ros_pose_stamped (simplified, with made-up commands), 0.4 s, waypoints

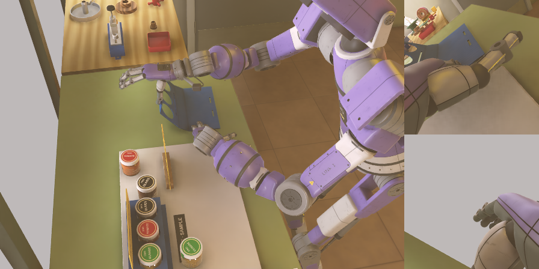R 622 -229 172, 62 -1 -79, 79 -2 62, 96, tips 16 -24 118, 21 110 122, 4 110 123, -12 111 120. L 422 -126 -20, 2 -12 -99, 2 99 -12, 72, tips 109 -60 58, 25 -139 102, 4 -154 101, -16 -140 103. Base. Camera 584 834 1069, -11 -69 -72, -99 15 1
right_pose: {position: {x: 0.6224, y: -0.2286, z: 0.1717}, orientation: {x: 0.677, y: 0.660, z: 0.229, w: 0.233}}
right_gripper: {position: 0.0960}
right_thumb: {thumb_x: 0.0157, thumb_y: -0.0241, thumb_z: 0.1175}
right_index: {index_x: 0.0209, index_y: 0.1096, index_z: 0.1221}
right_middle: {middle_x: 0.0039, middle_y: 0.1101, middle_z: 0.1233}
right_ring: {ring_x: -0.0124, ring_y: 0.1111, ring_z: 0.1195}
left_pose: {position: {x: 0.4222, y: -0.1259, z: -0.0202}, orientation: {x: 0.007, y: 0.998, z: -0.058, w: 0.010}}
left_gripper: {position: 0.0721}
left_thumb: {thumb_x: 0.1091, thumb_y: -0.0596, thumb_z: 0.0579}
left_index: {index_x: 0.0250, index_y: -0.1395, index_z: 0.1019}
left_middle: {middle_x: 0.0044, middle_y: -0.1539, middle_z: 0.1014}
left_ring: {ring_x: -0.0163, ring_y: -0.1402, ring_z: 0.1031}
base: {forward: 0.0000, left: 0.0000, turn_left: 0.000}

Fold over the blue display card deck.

right_pose: {position: {x: 0.6449, y: -0.2297, z: 0.1673}, orientation: {x: 0.694, y: 0.676, z: 0.173, w: 0.176}}
right_thumb: {thumb_x: 0.0148, thumb_y: -0.0174, thumb_z: 0.1203}
right_index: {index_x: 0.0207, index_y: 0.1102, index_z: 0.1224}
right_middle: {middle_x: 0.0039, middle_y: 0.1098, middle_z: 0.1230}
right_ring: {ring_x: -0.0125, ring_y: 0.1113, ring_z: 0.1194}
left_pose: {position: {x: 0.4206, y: -0.1198, z: -0.0366}, orientation: {x: 0.005, y: 1.000, z: -0.013, w: -0.003}}
left_gripper: {position: 0.0570}
left_index: {index_x: 0.0227, index_y: -0.1271, index_z: 0.1128}
left_middle: {middle_x: 0.0047, middle_y: -0.1537, middle_z: 0.1017}
left_ring: {ring_x: -0.0160, ring_y: -0.1274, ring_z: 0.1137}
base: {forward: -0.0001, left: 0.0000, turn_left: 0.000}
